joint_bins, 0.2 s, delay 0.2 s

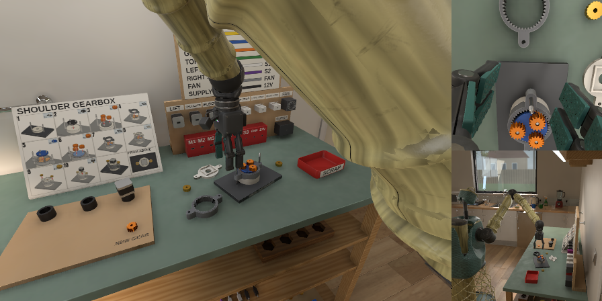R joints 136 8 -85 127 -124 57 -132, 236 -690 951, 1 1 -100, 16 -99 -1, 66. Torso joints 525. Camera 365 -162 1263, -20 -86 -47, -97 24 -3

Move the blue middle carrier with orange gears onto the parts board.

128 138 120 125 129 129 135 150 128
